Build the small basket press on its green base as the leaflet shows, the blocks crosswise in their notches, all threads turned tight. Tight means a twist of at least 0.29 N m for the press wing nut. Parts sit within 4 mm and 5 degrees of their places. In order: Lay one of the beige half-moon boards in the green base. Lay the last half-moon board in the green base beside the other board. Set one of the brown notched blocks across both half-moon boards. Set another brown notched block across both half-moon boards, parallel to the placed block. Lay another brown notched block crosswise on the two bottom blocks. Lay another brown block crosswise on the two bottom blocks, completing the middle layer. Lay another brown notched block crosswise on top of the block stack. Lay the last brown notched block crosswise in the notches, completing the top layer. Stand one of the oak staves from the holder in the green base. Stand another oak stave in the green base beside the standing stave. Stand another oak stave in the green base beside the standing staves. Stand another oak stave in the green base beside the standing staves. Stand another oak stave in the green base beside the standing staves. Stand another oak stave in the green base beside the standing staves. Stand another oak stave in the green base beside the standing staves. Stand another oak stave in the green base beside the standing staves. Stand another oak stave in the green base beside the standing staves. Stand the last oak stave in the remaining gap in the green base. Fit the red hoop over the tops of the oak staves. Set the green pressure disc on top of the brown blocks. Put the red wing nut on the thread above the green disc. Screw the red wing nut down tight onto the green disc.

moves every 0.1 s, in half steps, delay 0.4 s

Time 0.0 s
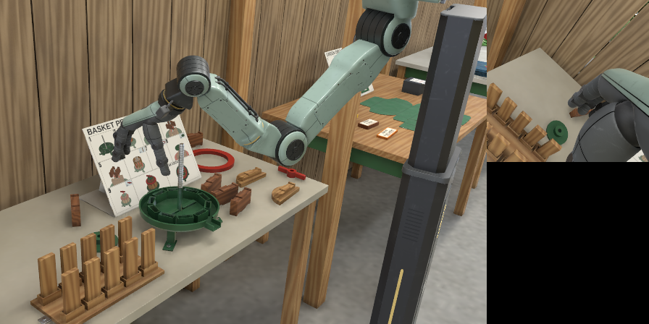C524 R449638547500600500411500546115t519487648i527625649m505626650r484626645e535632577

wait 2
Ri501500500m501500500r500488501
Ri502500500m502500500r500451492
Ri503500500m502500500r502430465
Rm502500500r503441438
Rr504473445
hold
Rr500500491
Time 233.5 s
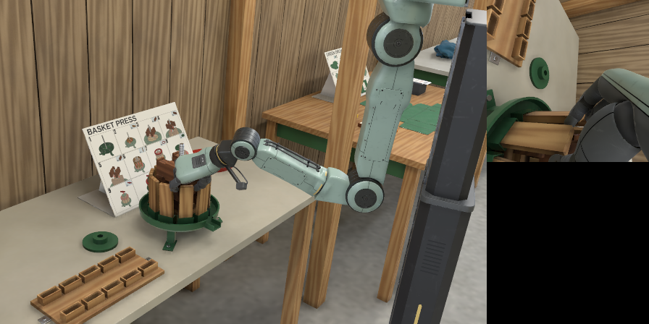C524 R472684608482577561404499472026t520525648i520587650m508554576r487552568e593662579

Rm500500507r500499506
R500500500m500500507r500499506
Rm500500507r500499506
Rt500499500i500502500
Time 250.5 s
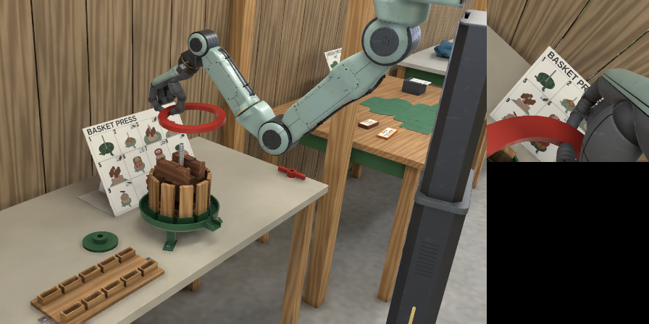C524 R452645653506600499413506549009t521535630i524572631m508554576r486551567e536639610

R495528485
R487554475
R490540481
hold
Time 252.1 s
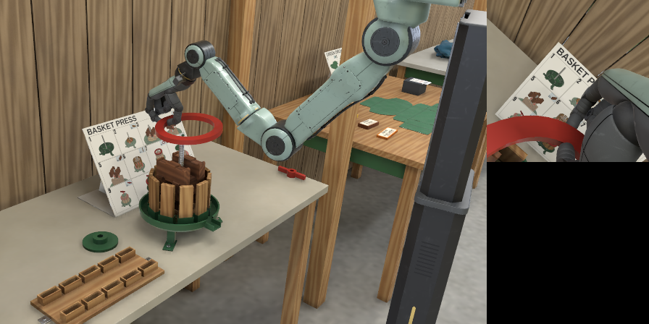C524 R450653650507600499413506549009t521535630i524572631m508554576r486551567e538642607

R491574468
R489566472498500499500
R495540485
R500512497
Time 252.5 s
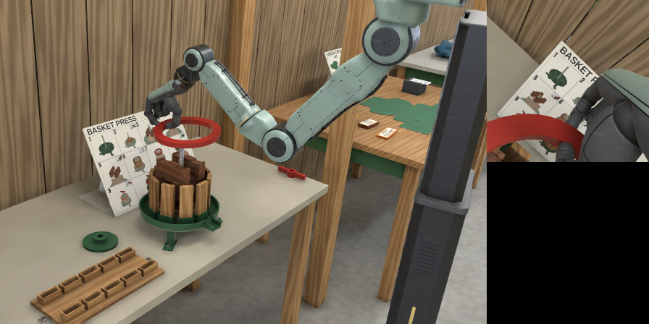C524 R449657648507600498413507549009t522535630i524572631m508554576r486551567e539643606

R503500500
hold
hold
hold
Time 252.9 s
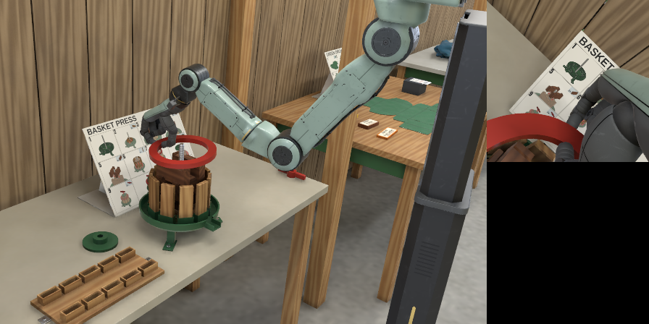C524 R448669643507600498413507549009t522535630i524572631m508554576r486551567e543646601

R495496493495500506500
R492494488490500512500
R497494492
hold
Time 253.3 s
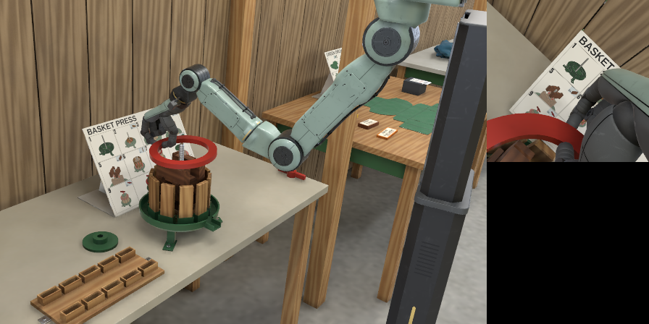C524 R448669643507600498413507549009t522535630i524572631m508554576r486551567e543647601

hold
R500500500498500499500
hold
R500502500
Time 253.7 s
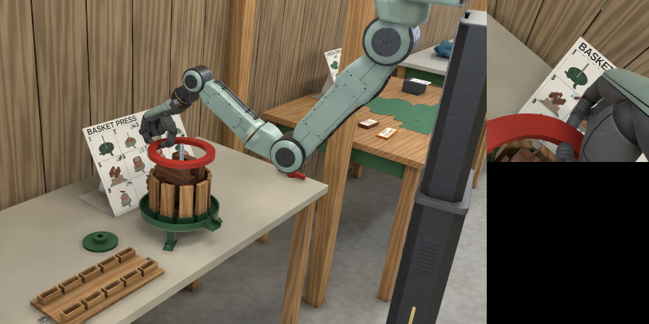C524 R447668641501600494413504548009t522535630i524572631m508554576r486551567e545647601

R500506500
R500510500
R500512500497500500500
R500516500
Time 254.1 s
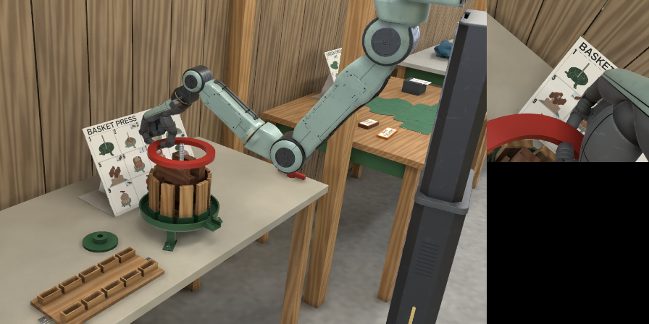C524 R446669641501600494412504548009t522535630i524572631m508554576r486551567e545647601

R501522498
R501532498
R500538500
R500530500
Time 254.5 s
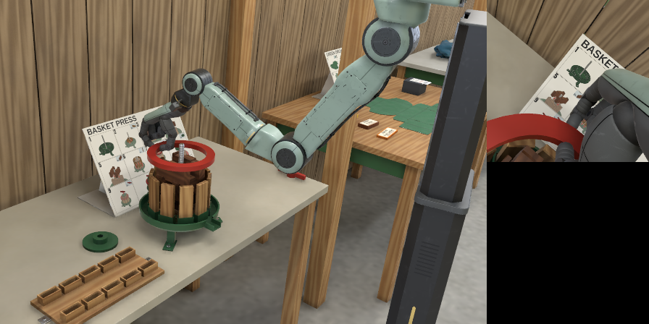C524 R446671641500600493412504548009t522535630i524572631m508554576r486551567e545648601

R500520500
hold
R503500500
hold
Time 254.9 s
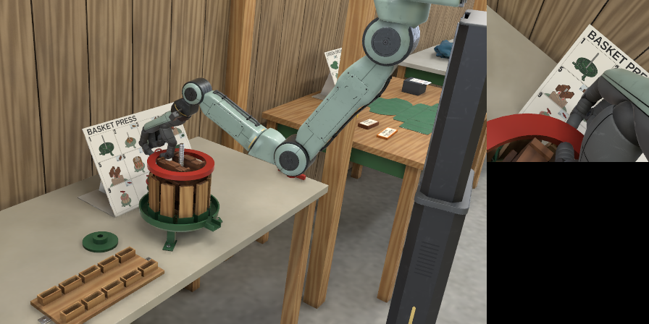C524 R446679641501600493412504548009t522535630i524572631m508554576r486551567e548649600

hold
R500510500501500498500
R498520499
R498520499
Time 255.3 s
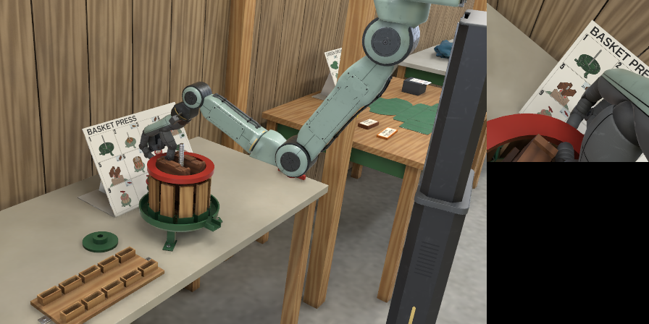C524 R446681641500600493412504548009t522535630i524572631m508554576r486551567e548650600

R500514500
R502512501
R502512501
hold
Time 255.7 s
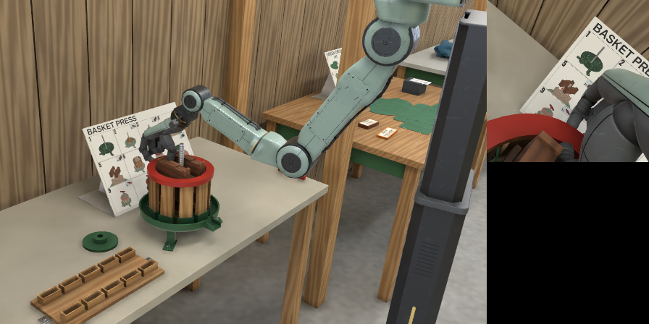C524 R446684641501600494412504548009t522535630i524572631m508554576r486551567e549650599

hold
hold
R500500500t501512494i502488494
Rt500500501i500499500
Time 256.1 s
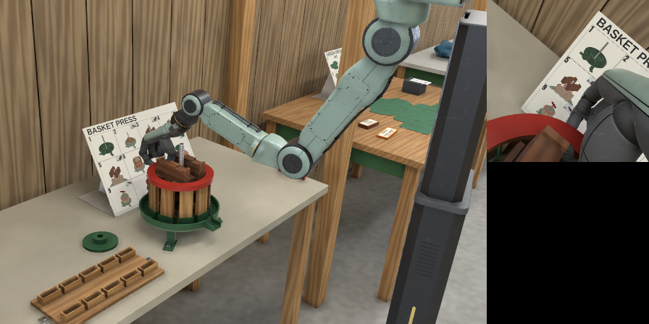C524 R446687641501600494412504548009t522535630i524572631m508554576r486551567e550651599

Rt500499500i500501500
hold
Rt500499499i500501500
Ri500501500
Rt500494501i499505500m500500501r500500501
Rt501492500i499510499m500499506r500498505
Ri499508499m500499507r501497508
R501502498t501496498i500503499m500500507r501497508
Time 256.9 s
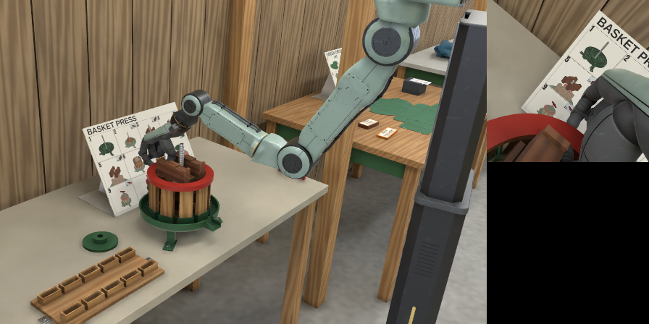C524 R446687641501600493412504548012t522533630i524574631m508554576r486551567e550651599

Rt500498498m500500507r500499506
R501502498502500501500m500499506r500500504
R501496498t500499499
R500486500m500500502r500500502
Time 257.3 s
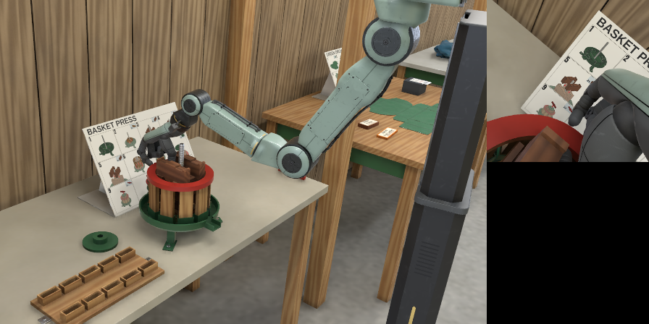C524 R446687641501600493413504548022t522527630i523583631m508553581r486549572e549650599

R500472500t500502501
R500458500t500504501
R494454498t500504500
R487458494t500503500
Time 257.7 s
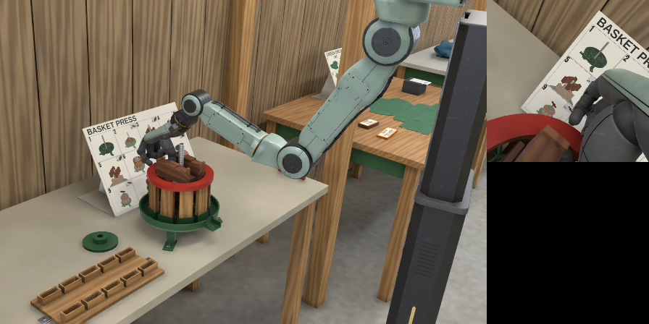C524 R447686641501600494412504548022t522526627i523582630m508552589r487548579e550650599

R470470482497502500500
R443486462496504502500
R429508447495506506500
R432530438492508509500
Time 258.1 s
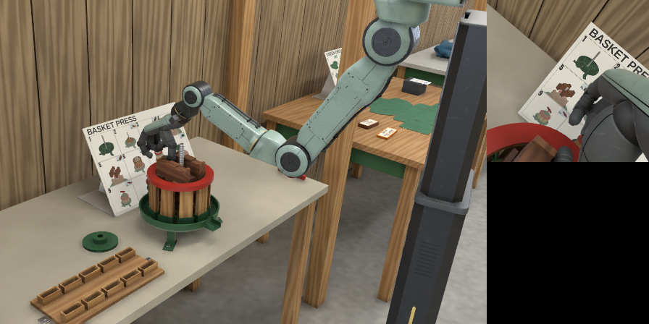C524 R446678641500600494412503548019t522529628i523582630m508553589r486548580e548649599

R443548435491508511500
R454560437491508511500
R468560446494508510500
R477546459496506507500
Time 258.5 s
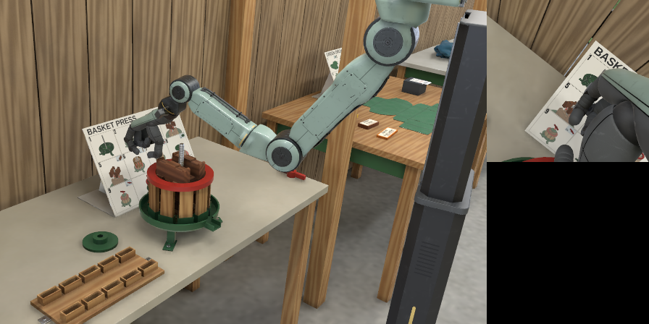C524 R435675634498600491414503551018t522530628i523582630m508553589r486548580e540646598

R487528475498502506500
R495512490
hold
hold
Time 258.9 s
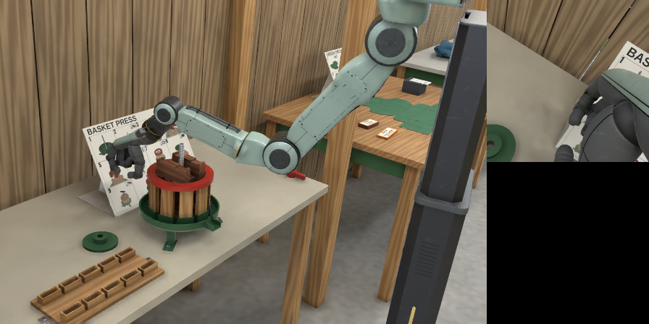C524 R424687620491599485417501556018t522530628i523582630m508553589r486548580e539646593

hold
hold
Rt500499502i499501503
Rt501493510i498510512
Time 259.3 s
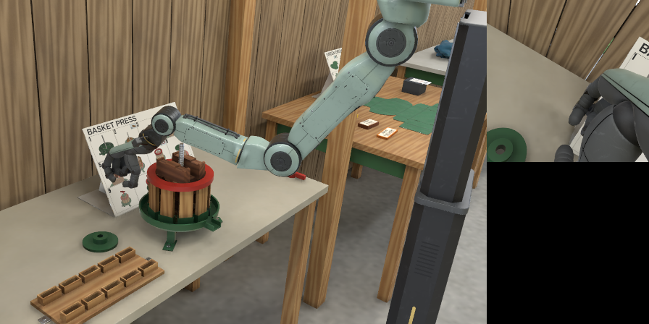C524 R422691616489598484417500556018t522530628i523582630m508553589r486548580e539646592

Rt501478519i497526519
Rt501467517i498534514
Rt499468509i499527505
Rt497480501i500513500
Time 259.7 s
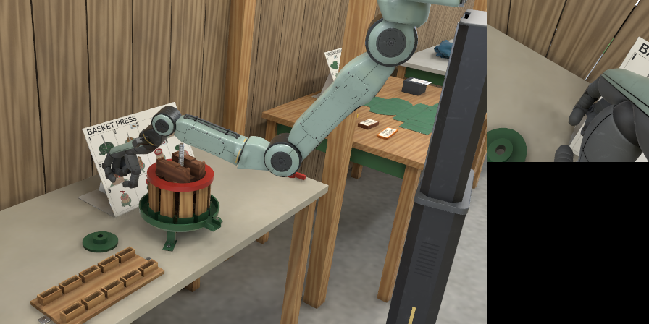C524 R422691616489598484417500556019t522530630i522583633m508553589r486548580e539646592

Rt496491499i500507499
Rt497496499
hold
hold
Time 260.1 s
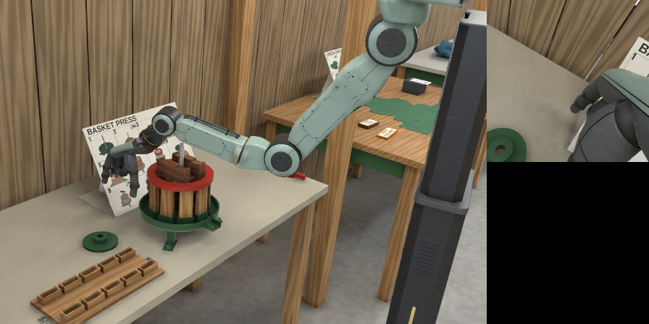C524 R422691617489598484417500556074t523494649i519621649m508553589r486548580e539646592

R484530478497502500500t500506501i500491502
R470560455496504502500t500510501i500488502
R468572446496504505500t500512501i500486501
R468570446498506506500t500511500i500489500
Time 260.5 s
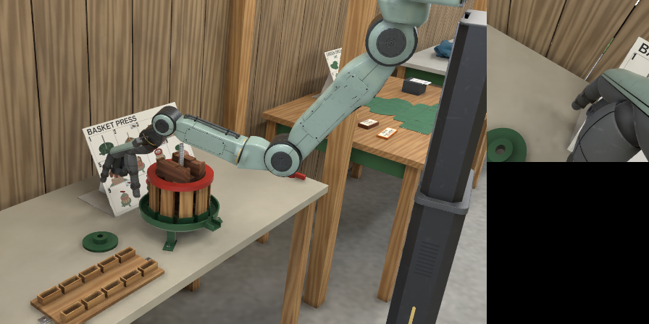C524 R422691617489598484417500556082t519488648i519625648m508553589r486548580e539646592

R468570446498506506500t500510500i500490500
R469564450495504506500t500510500i500490500
R482538469t500511500i500490500
Rt500510500i500496500
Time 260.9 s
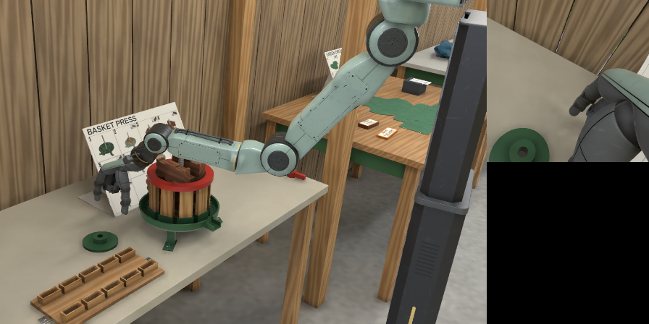C524 R416703607487597482419500559063t519499649i520611650m508553589r486548580e536645589

R500500500t500502500i500496500
Rt500502500i500498500
Rt500502500i500496500
Rt501511499i501489499m500500497r500501497
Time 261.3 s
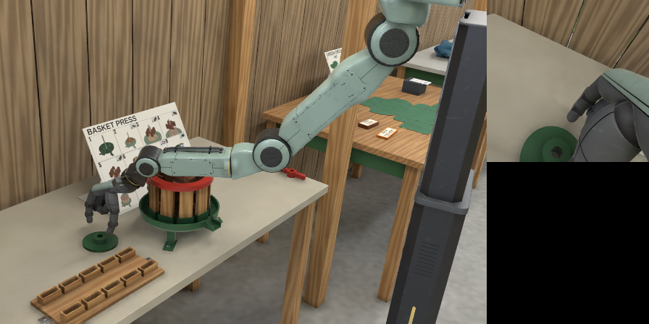C524 R411714599484597480420499561044t519512649i520598650m508553589r486548580e530641586

Rt500501500i500501500m499500500r501500500
Ri500503500r500500501
Rm500500502
hold
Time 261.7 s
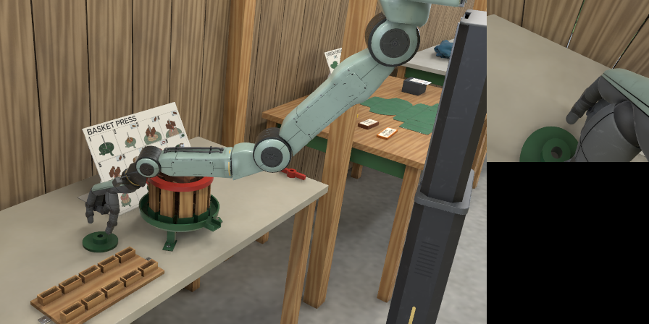C524 R411714599483597480421499561038t519516649i520594650m508553589r486548580e530641586

hold
R500516500502500501500
R500530500
R500534500
R500530500
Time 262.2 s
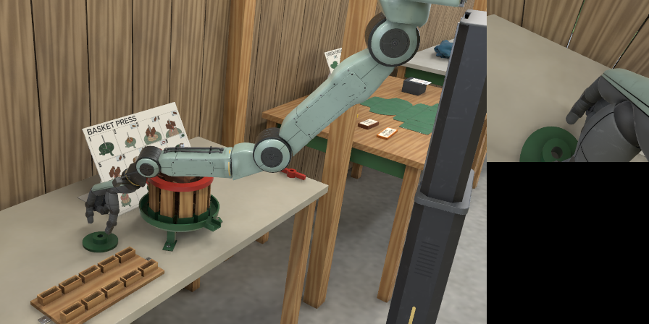C524 R411714599483596480421499561038t519517649i520595650m508553589r486548580e530641586

R500528500
R500526500
R500516500
hold
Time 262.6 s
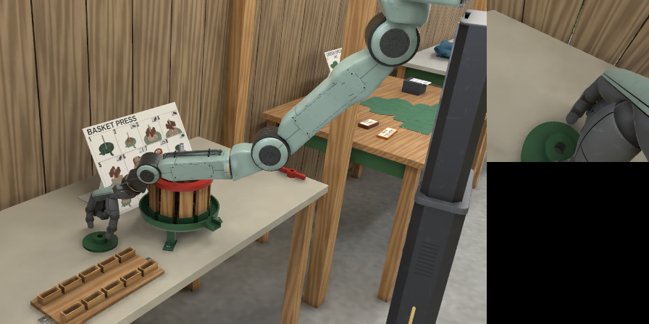C524 R411720599483597480421498561038t519516649i520595650m508553589r486548580e529639586

hold
Rt500504500i499498500
Rt500507500i499495500
Ri500495500
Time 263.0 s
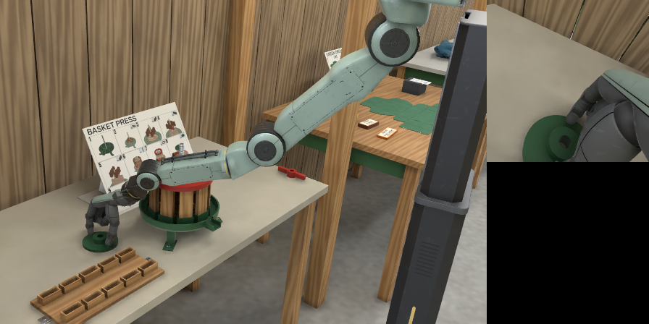C524 R411724599483596480420498561039t519516649i520595650m508553590r486548580e526637586

Ri500495500
Rt500505500i500495500
Ri500495500
Rt500505500i501495500
Rt500506499i501495500
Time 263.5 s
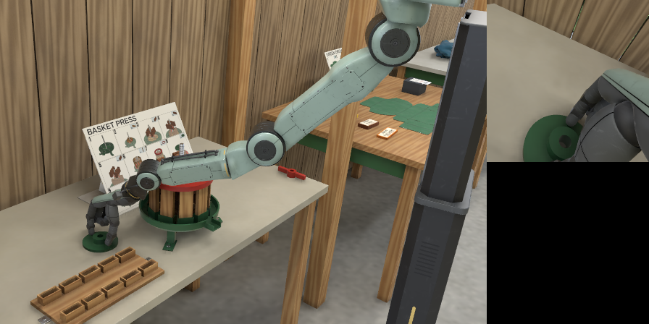C524 R411724599483596480421499561034t520519649i519591650m508553589r486548580e525637586

Rt500506499i501495500
Rt499506500i500495500
Ri499500500
Rt499505499i500495499r500500499
